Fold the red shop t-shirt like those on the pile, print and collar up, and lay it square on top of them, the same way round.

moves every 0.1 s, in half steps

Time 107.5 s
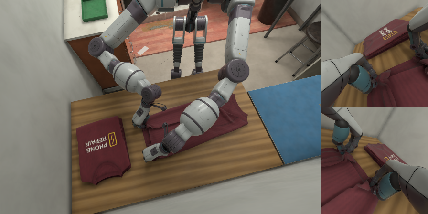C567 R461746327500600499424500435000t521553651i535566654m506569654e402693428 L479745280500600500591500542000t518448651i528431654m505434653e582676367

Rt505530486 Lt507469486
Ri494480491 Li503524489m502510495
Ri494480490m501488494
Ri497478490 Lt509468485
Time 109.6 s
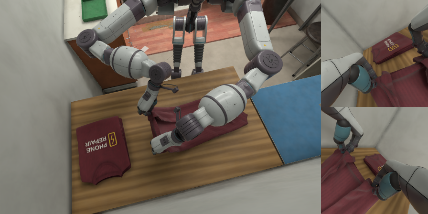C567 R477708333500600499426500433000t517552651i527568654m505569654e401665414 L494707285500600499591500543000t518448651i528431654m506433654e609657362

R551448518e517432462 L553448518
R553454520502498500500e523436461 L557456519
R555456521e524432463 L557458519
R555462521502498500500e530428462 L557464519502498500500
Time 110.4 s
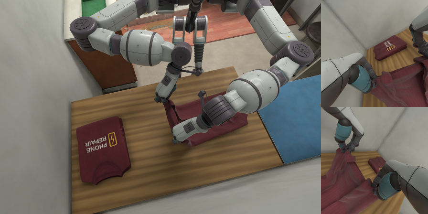C567 R499691341500600499428499431000t517552651i527568654m505569654e412635398 L517690294500600500590500543000t518448651i528431654m506433654e636650366

R546480516e532438478 L546482516
R540486515 L540486515
R534490512e528454484 L534492512e519500504
R519494506e519460494 L521494506e519500506
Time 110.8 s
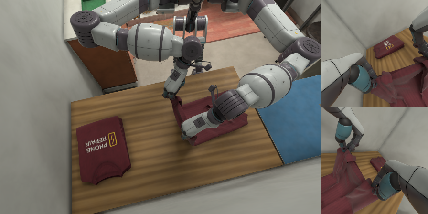C567 R510687345500600500428500430000t517552651i527568654m505569654e419624394 L527686298500600500590500543000t518448651i528431654m506433654e644649369

hold
hold
hold
hold
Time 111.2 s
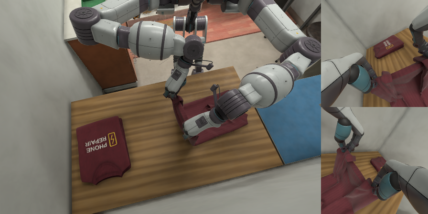C567 R510687345500600500428500430000t517552651i527568654m505569654e420621393 L528686298500600500590500543000t518448651i528431654m506433654e645649369

hold
hold
hold
hold
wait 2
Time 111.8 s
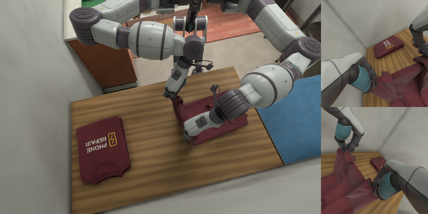C567 R510687345500600500428500430000t517552651i527568654m505569654e420622393 L528686298500600500590500543000t518448651i528431654m506433654e645649369

hold
hold
R515496506500498500500e515478494 L515496504
R530492512e531456488 L529492510
R542488515e540444485 L542490515
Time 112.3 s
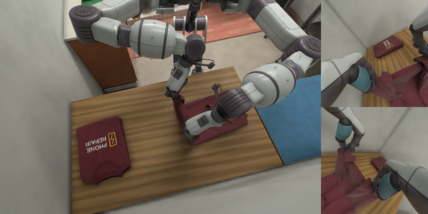C567 R512686346500600500429500430000t517552651i527568654m505569654e423617392 L530685298500600500590500543000t518448651i528431654m506433654e648648371

R547492518e544444484 L548494516500498500500
R549492518e552442483 L550492516
R551492518500498500500e556446483 L551492518
R555494519e560448483 L555496519
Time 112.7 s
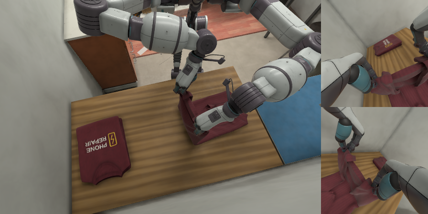C567 R524684350500600500429500429000t517552651i527568654m505569654e434605389 L542684303500600500590500544000t518448651i528431654m506433654e658648375

R557498521e567446484 L559498521
R561500523e568456482 L563500522
R565502524502498500500 L567504524
R567506524 L567508524502498500500
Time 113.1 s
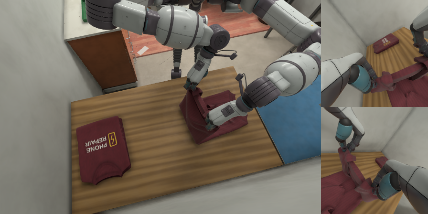C567 R538684355500600500430500428000t517552651i527568654m505569654e448596384 L555684308500600499590500544000t518448651i528431654m506433654e670649382

R567510524500498500500 L567510524
R567514524500498500500 L567514524
R570518526 L569518524e554504546
R570522526500498500500e580490480 L569522524e552504548
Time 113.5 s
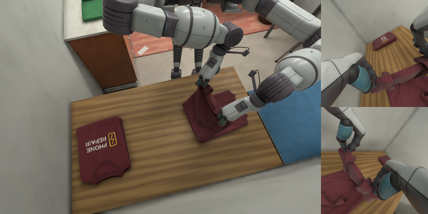C567 R551687360500600500431500428000t517552651i527568654m505569654e464597378 L568686313500600500589500545000t518448651i528431654m506433654e682651392

R567526524e590468491 L567524524e550508548
R565530524500498500500e586480492 L565530524e546512549
R563530524500498500500i502476489e577504487 L565534524500498500500e545512551
R559538523502498500500e570520481 L561540521e542512549
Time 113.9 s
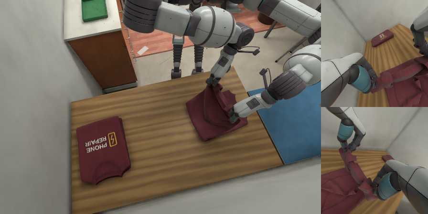C567 R567694366500600500432499427000t517552651i527568654m505569654e483594375 L585693319500600500589500546000t518448651i528431654m506433654e692654403

R557540519 L557540519
R553542518500498498500 L555544519
R551546520500496498500 L553546520
R547548518 L547548518
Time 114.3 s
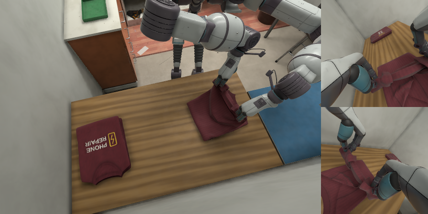C567 R579703371500600500433500426000t518552651i529568654m505569654e497601372 L597703323500600500589500546000t518448651i528431654m506433654e700656413

R542550515500498500500e548558482 L542550515
R538550513500498500500e529586474 L538552513
R534552512e519608472 L533552510502498500500
R529552510500498498500e511616476 L527550509
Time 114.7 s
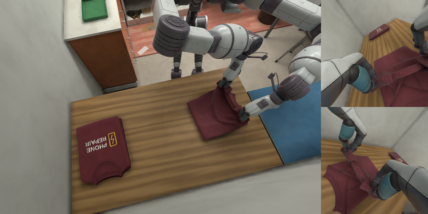C567 R588714374500600501434500425000t518552651i529568654m505569654e505618367 L605714326500600500589500546000t518448651i528431654m506433654e704659420

R525552509e510620483 L525552509
R521550507498498500500e509606489 L521550507
R515550508498498500500e507592495 L517550508
R513544504e504584500 L513542504498498500500
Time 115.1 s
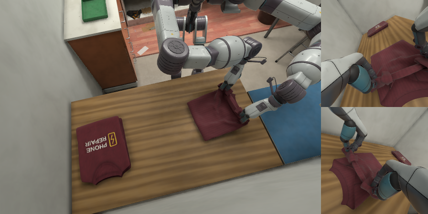C567 R592725376499600500435500424000t518552651i529568654m505569654e507641364 L610725328500600500589500546000t518448651i528431654m506433654e706662424

R511544505500498498500e500582502 L511544505
R506542503e497580504 L506542503
R504538501e495574507 L504538501
R502536500500498498500e495566509 L502534500
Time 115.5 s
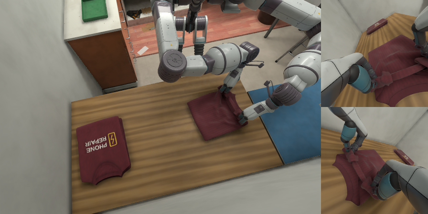C567 R594734376500600501436500424000t518552651i529568654m505569654e507658365 L612734329500600500588500547000t518448651i528431654m506433654e706664425

R502530500e495544507 L502530500
R500518502e500520504 L500518502
Re502504502
R500500500498500500500
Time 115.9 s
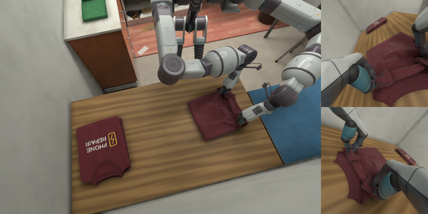C567 R594739376500600500436500423000t518552651i529568654m505569654e506664366 L612738329500600500588500547000t518448651i528431654m506433654e705666425

L502500500
hold
hold
hold
hold
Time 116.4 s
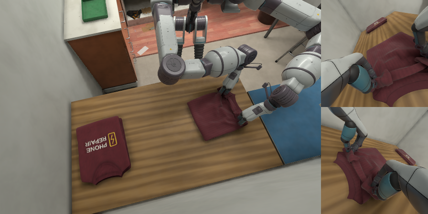C567 R594738376500600500436500423000t518552651i529568654m505569654e506664366 L612738329500600500588500547000t518448651i528431654m506433654e706666425

R500504500502500498500 L498502500501500496500
R500508500506500497500 L498506498503500494500
R498510498507500495500e488500499 L498508498503500494500
R498508498505500495500e490488497 L500508498503500494500
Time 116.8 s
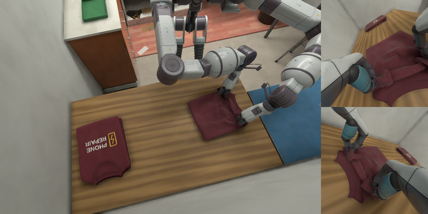C567 R594740376502600503436504423000t518552651i529568654m505569654e504664366 L612739329503600502588496547000t518448651i528431654m506433654e705666424

R500506500503500496500e496482497 L498504500503500496500
R500504500504500498500t508531485i500477489e498478496 L498502500501500496500t508469485i501524489
R498504500505500495500t506522491i500483493m501491496e494478497 L500502500503500494500t507477490i501518492m501507496
R500500500507500493500t505506498i501494497m501497498e485480496 L502500500505500491500t504493498i501507498m500502499
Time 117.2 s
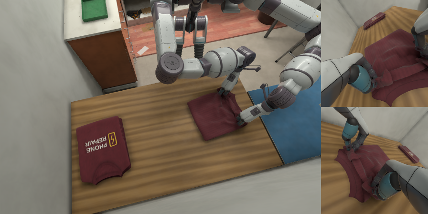C567 R595741376505600506436508423000t518552651i529568654m505569654e503660365 L612740329507600504588492547000t519449651i529431654m506433654e703666422

R500500500509500493500t503492502i501505500m501504500 L500500500505500489500t503508501i501496500m500494500
R500498500509500493500t503493502i500502500m501501500 L500498500505500489500t503506502i501498501m500497501
R500500502509500493500t503490502i500506501m500504501 L500500500505500489500t503510502i500495500m500493501e490490481
R500500502509500493500t501494501i500503501m500502501 L500500500507500489500m500497500
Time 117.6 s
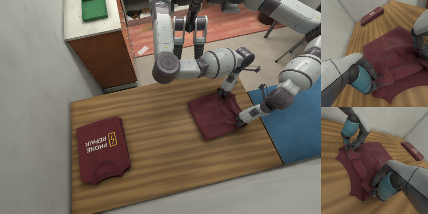C567 R595741377510599512437516424006t521545653i530571654m506571654e499659365 L613740329515599508587483547007t521456653i530428655m506428655e702665418

R500500500509500491500t500494500i500505500m500505500 L502498500507500489500t500506500i500493499m500495500
R502498500509500491500t500494500i500507500m500507500 L502500500505500489500t500506500i500490500m500494500
Rt500492500i500510500m500510500 Lt500508499i500486499m500491500
Rt500492500i500509500m500508500 Lt500507500i500488500m500492500
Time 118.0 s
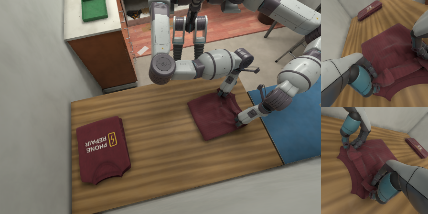C567 R595740377515597518438524425022t521537653i530579655m506579655e495661365 L613739329521597511585476546024t522464653i530417654m506421654e700664415

R504498503502500500500t500495500i500505500m500505500 L506498503502500498500i500497500
R511496507506500497500 L511494505503500496500i500502501
R515498508505500495500 L515498506503500494500
R520502512505500495500 L519502510503500494500i500502500
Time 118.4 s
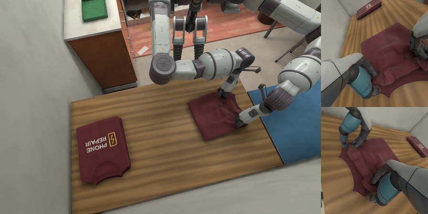C567 R597740378517596521438527426032t521532653i530584655m506584655e496662365 L615739330524596513585473546033t521468653i530414655m506416654e700663415

R522504515505500495500 L524504511503500496500
R526504517 L528502511503500496500i500501500
R528502515502500498500 L529502510
R530500514 L529500510
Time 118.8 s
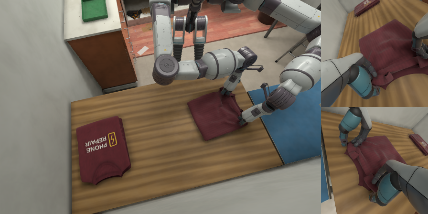C567 R603740382519595523439530427032t521532653i530584655m506584655e500664366 L621739333527595515584469545032t521469653i530416655m506416654e702663418

R528500513 L530500512
R528500513 L528500513
R528500511e527514505 L528500511
R525500509e523524507 L525500507
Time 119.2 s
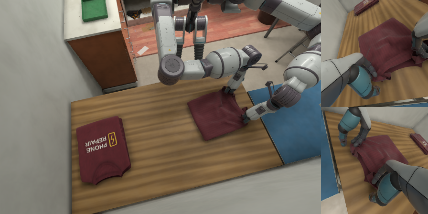C567 R609740385520595524439531427032t521532653i530584655m506584655e506666366 L627739335527595515584469545032t521469653i530416655m506416654e705662423

R521500507e519530508 L521500506
R517498506t500499500i500501500m500501500e515526506 L517498506t500501500i500499500m500498500
R508486503498500500500t500497500i500503500m500503500e510508503 L509484505498500500500t500502500i500498500
R502468500t500499500i500501500m500501500 L502466500498500502500t500501500
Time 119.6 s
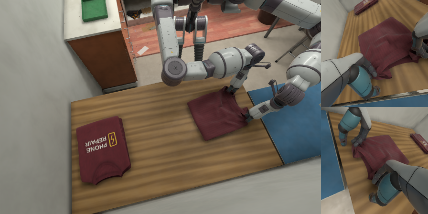C567 R612739386519595523439530427034t521531653i530585655m506585655e509670368 L631738336527595514584470545034t521469653i530415655m506414654e707660426

R494456499496500502500t500497500i500503500m500503500 L496454497499500504500t500504500i500496500m500497500
R489452495497500504500t500499500i500501500m500501500 L490452497499500504500t500501500i500499500m500499500e502482500
R485448492497500504500t500495500i500504500m500504500 L483450494499500504500t500504500i500496500m500496500
R478450489495500505500t500499500i500501500m500501500 L477450491497500504500t500501500i500499500m500499500
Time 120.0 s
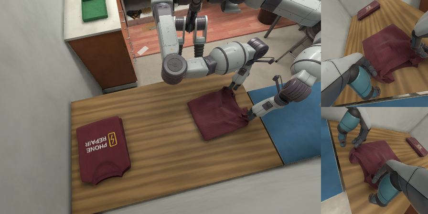C567 R610729385517596521438527426039t521529653i530588655m506588655e509663366 L629727336524596513585473546039t521472653i530412655m506412654e707657426

R470454486495500505500t500496500i500504500m500504500 L468454488497500506500t500504500i500496500m500496500
R464456482497500504500t500499500i500501500m500501500e475446491 L462458485499500506500t500501500i500499500m500499500
R457462477497500504500t500496500i500504500m500504500e469414490 L455464481499500506500t500504500i500496500m500496500
R452466474497500504500t500494500i500506500m500506500e469390494 L449468480497500504500t500506500i500495500m500495500
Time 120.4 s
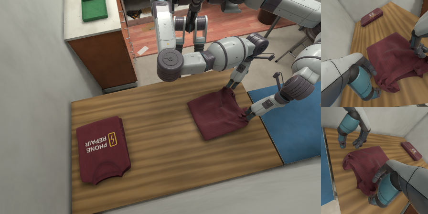C567 R603719381514598517438522425045t521526653i530591655m506591655e503651364 L620718332519597511586478546045t521475653i530409655m506409654e705656422

R448472474497500504500e462386499 L449474480497500504500m500495500
R448478474497500504500e464398504 L447480480497500504500
R453484476497500504500e462432505 L451488480499500504500
R461488479e466468504 L458492483499500504500
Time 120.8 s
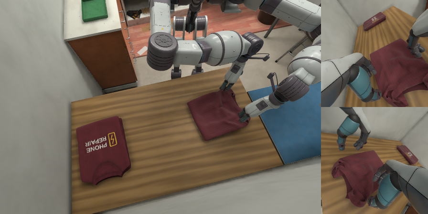C567 R593715376512598514437518424055t521521653i530596655m506596655e495630365 L610714328517598509586481546055t521480653i530404655m506404655e701657415

R476494487 L475496491
L492498497
hold
hold
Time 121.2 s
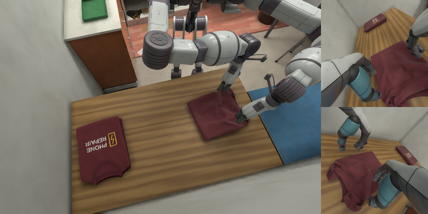C567 R589713373511598514437518424056t521520653i530596655m506596655e492629365 L606713326516598508587482546055t521480653i530404655m506404655e699657413

R500500500
hold
R498500498
R498500498
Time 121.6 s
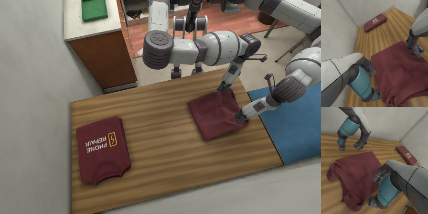C567 R588713373511598514437518424056t521520653i530596655m506596655e492629365 L606713326516598508587482547055t521480653i530404655m506404655e699657413

hold
hold
R502504498498502500500t501502500i500498500m500498500 L502504502500500502500t501497500i500502500m500502500
R503510496496504500500t501506500 L504508503502502502500t501494500i500503500m500501500
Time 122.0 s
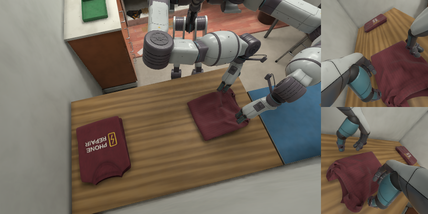C567 R588714373511599513437517425055t521521653i530596655m506596655e492629365 L606713327515599508587483547055t521480653i530404655m506404655e700657413

R505516495496506500500t501517498i500491499m500495499 L507514505502504502500t502483498i500510499m500505499
R505518495496506500500t500503500i500498500m500497500 L507518507502504504500t500497500i500502500m500503500
R505522495496506500500t500502500i500496500m500495500 L509522507502504504500t499498500i500503500m500505500e507502511
R505526495496508500500t500499501i500497501m500496501 L507524505500504504500t499501501i500503501m500504501
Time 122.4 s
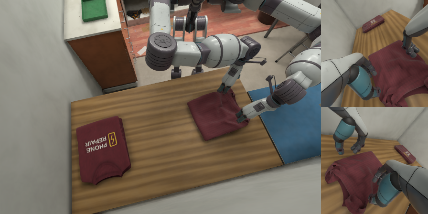C567 R590718372511599509433515428041t521529653i530590654m506590655e495631365 L608718328513599509589484543041t521471653i530410655m506409654e700658415

R505532495496510499500t500502500m500495500 L505528505503504506500t500497500i500505500m500505500
R503536496496510499500t500503500i500495500m500495500 L507536507503506506500t500496500i500505500m500505500
R503540496496508500500t500504500i500493500m500494500 L507540505502506504500t500496500i500506500m500505500
R504544498494508501500i500493500m500495500 L504542503502504504500t500496500i500505500m500505500
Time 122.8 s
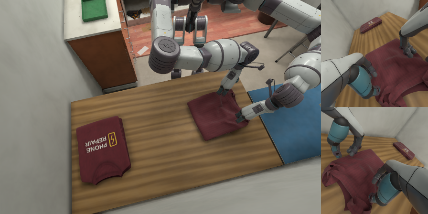C567 R591727371512599506428513432031t522532653i530583655m506584655e498636364 L609726329510599511591487539030t522467653i530417655m506416655e701661416

R504546498494508499500t500504500i500494500m500494500 L504546503502504504500t500496500i500506500m500505500
R502546498496508499500t500504500m500495500 L504546503502504504500t500496500m500505500
R502546498496508500500t500504500 L500546502503504506500t500493498i500506498m500503499e496512499
R500544500496508500500t500506499i500495499m500498499 L500544500502504504500t501485496i500511497m500505498
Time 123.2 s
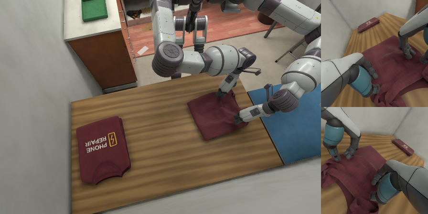C567 R591737370512599501424510436021t522537653i530579655m506578655e502643364 L609736330507599513593489536018t522461652i530424654m506421654e700665417

R500540500496506499500t499500500i500499500 L502540500502504502500t500501500i500499500m499500500
R500536500498504498500t499500500 L500536502500504504500t500499500i500501500m500501500
R500528500498502500500i500502500m500501500 L500526500t499507502i500494502m500499501
R500518502 L502520502500500500500
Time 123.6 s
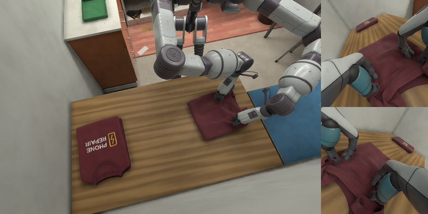C567 R591744370513599499422510438019t521538653i530578655m506578654e504647364 L609743330505599513593490534016t522460652i530424654m506422654e700668416

R500510502m500501501
Rt500498500i500503500m500503501 L500504500t500503500i500497500m500498500
R502504502t500497500e500512500 L502502500500500502500t500503500i500496500m500497500
R504504503498500502500t500496500i500503500m500504501e504526501 L504502501498500502500m500498501
